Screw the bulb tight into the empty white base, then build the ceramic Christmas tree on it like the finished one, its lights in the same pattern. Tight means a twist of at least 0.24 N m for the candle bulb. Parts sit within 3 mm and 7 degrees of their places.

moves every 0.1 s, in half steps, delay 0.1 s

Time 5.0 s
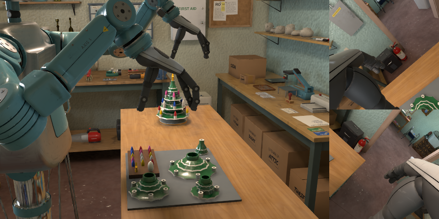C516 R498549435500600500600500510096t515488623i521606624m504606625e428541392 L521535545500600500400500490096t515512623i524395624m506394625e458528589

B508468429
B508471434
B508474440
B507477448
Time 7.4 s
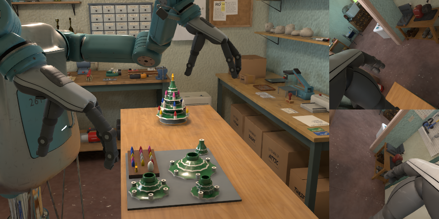C516 R464549373500600500596500472096t515488623i521606624m504606625e384541359 L527535466500600500404500528096t515512623i524395624m506394625e485528531

E610498
E579499
hold
hold
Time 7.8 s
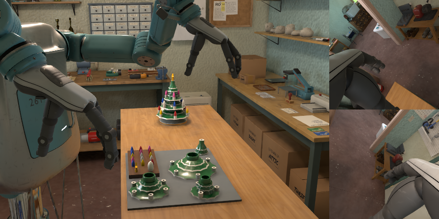C516 R464549373500600500596500472096t515488623i521606624m504606625e384541359 L527535466500600500404500528096t515512623i524395624m506394625e485528531

hold
hold
hold
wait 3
L500504500499502502500
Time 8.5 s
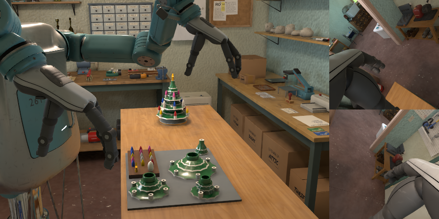C516 R464549373500600500596500472096t515488623i521606624m504606625e384541359 L527535466500600500404500528096t515512623i524395624m506394625e485528531

L497512501498504504500
L494522504498508506500
L491532505498514510500e499534508
L490542509496518514500e496548509
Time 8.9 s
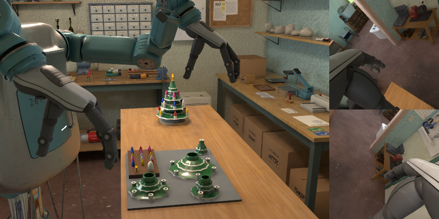C516 R464549373500600500596500472096t515488623i521606624m504606625e384541359 L526539467497600499405497532096t515512623i524395624m506394625e485530532

L486552512494522515500e494560515
L486558518492524514500e492566520
L484562524489524515500e487572525
L481568531487526516500e481578529
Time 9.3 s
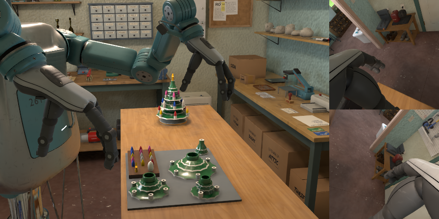C516 R464549373500600500596500472096t515488623i521606624m504606625e384541359 L523550469486599495413490548096t515512623i524395624m506394625e484542535

L479572539486526514500e474584532
L481576546485526511500e466586536
L479578556483524510500e457588541
L477580566484522508500e447588543
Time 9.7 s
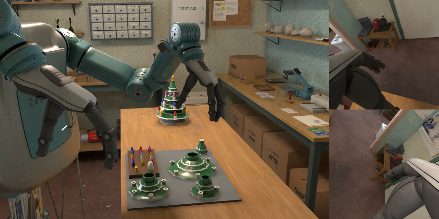C516 R464549373500600500596500472096t515488623i521606624m504606625e384541359 L518565478475596488425488565096t515512623i524395624m506394625e479559542

L475580576483518504500e439584548
L472580584486516498500e430578553
L468578593489512495500e423572555
L464576598492510494500e419564555
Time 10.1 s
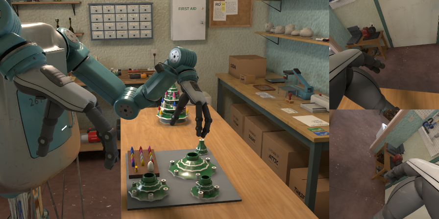C516 R464549373500600500596500472096t515488623i521606624m504606625e384541359 L512582494472594480434496575096t515512623i524395624m506394625e466578552

L461572603495510491500e413554557
L458566606498508488500e411544558
L454558606502506486500e409534557
L449550602506506485500e412524556
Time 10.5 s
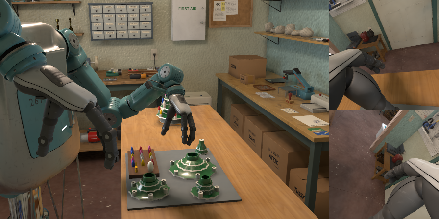C516 R464549373500600500596500472096t515488623i521606624m504606625e384541359 L504597517478595478439504579096t515512623i524395624m506394625e447590565

L450542599511508485500e415514553
L451534592512508486500e421506549
L451526586512508486500e427498545
L454518579514508486500e434494540
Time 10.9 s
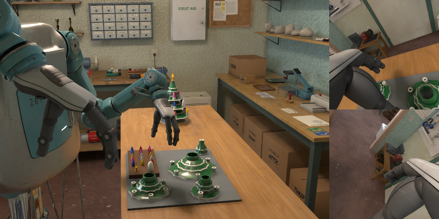C516 R464549373500600500596500472096t515488623i521606624m504606625e384541359 L494605538489598485443506582096t515512623i524395624m506394625e428593576

L459512567515508489500
L464508556515506491500
L470504546512506492500
L476502536509506495500
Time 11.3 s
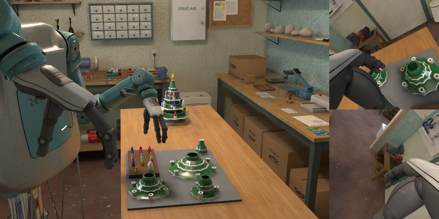C516 R464549373500600500596500472096t515488623i521606624m504606625e384541359 L485608552497600496448502585096t515512623i524395624m506394625e415592584

L483502525506506496500
L491502516505504498500
hold
L500500500
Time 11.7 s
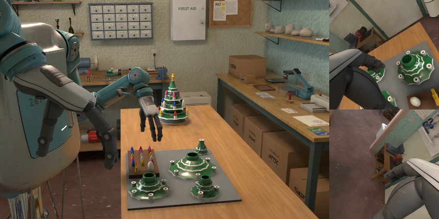C516 R464549373500600500596500472096t515488623i521606624m504606625e384541359 L483608557500600500451500587096t515512623i524395624m506394625e410590587

hold
hold
L500506500500486500500t500499500i500504501m500502500
L500514500500472500500t500493501i500510501m500507500
L498522499500466500500t500488501i500514501m500512500
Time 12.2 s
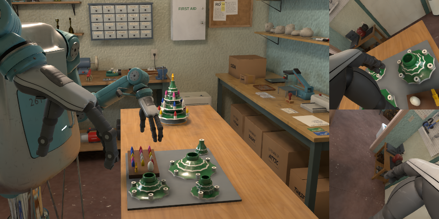C516 R464549373500600500596500472096t515488623i521606624m504606625e384541359 L483609557500600500445500584096t515511623i524397625m506395625e409590586

L498528499500464500500t500485501i500512500m500512500
L500534500500464500500t500487500i500511500m500512500
L500538500500466500500t500488500i500511500m500512500
L500540500500466500500t500487500i500511500m500512500
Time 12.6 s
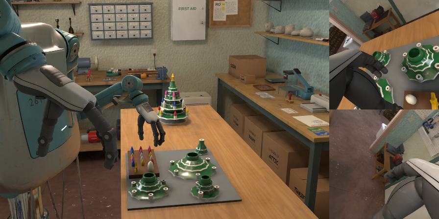C516 R464549373500600500596500472096t515488623i521606624m504606625e384541359 L482615557500600500426500567068t515495624i524413626m506410625e402593579

L500542500500466500500t500487500i500511500m500512500e464506468
L500542500501466498500t500489500i500511500m500512500e463500480
L500540500501466498500t500492500i500506500m500507500e467498486
L498536499500466500500t500498500i500504500m500505500e471498486
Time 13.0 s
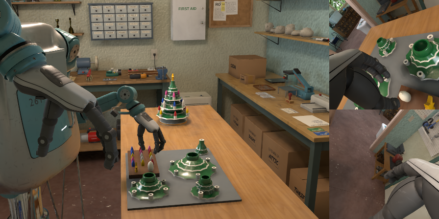C516 R464549373500600500596500472096t515488623i521606624m504606625e384541359 L482624557500600500411500546040t515481624i524427626m506425625e395594573

L498532499500466500500t500498500m500503500e476498486
L500526500500468500500t500492499i499506499m500505499e480498485
L500520500500472500500t500499500i500501500m501502500e486498488
L500510500500482500500t499500500i500499500e492498492
